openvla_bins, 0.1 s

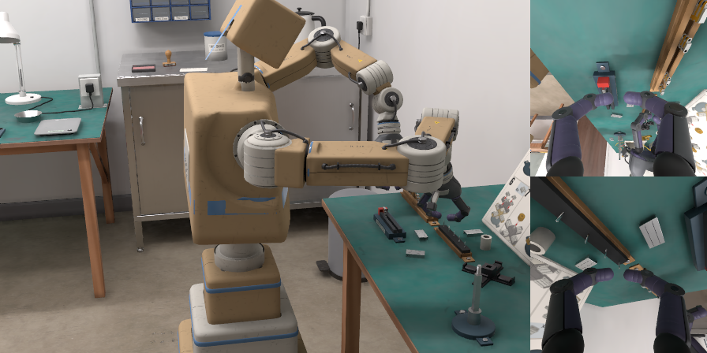R 441 104 1663, 25 71 66, -85 -16 49, 13, tips 0 -15 131, 0 14 130. L 332 37 1765, 5 100 -5, 99 -4 13, 13, tips 0 15 130, 0 -15 130. Base. Camera 729, -2 -94 -35

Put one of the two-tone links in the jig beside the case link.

128 128 128 128 128 128 26 128 128 128 128 128 128 137 122 142 127 127 127 27 128 128 128 128 128 128 128 128 128
